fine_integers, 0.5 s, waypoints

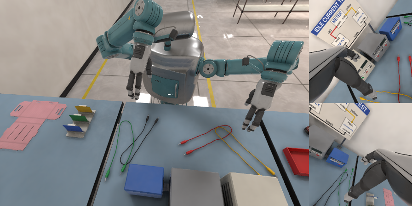R 496 47 1218, 0 0 -100, 100 0 0, 96, tips 15 -12 123, 21 106 124, 4 106 125. L 409 422 1124, 0 0 -100, -100 0 0, 96, tips 15 12 123, 21 -106 124, 4 -106 125. Base. Camera 811 245 1556, -57 -29 -77, -41 91 -4
49574,4673,121771,22214,22207,-57,9600,1501,-1201,12308,2122,10562,12426,404,10631,12533,40876,42219,112375,22189,-22191,3,9600,1512,1196,12310,2119,-10565,12425,410,-10618,12530,0,0,0

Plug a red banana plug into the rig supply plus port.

49451,4508,118879,22228,22217,17,9600,1500,-1198,12309,2123,10560,12426,403,10630,12534,40756,42061,109553,22201,-22226,-15,9600,1513,1196,12310,2119,-10564,12425,410,-10618,12530,40,61,-6
